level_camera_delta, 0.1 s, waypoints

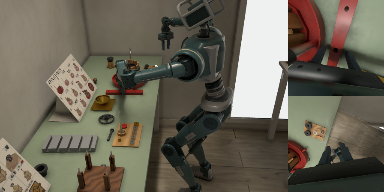R 142 803 2098, 0 100 1, 89 -1 46, 34. L -170 940 1697, 2 98 20, -5 20 -98, 63. Base. Camera 973, -2 51 86, 100 4 0

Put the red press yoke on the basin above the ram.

R500500500500499501500 L500506501500500500500 B500500500
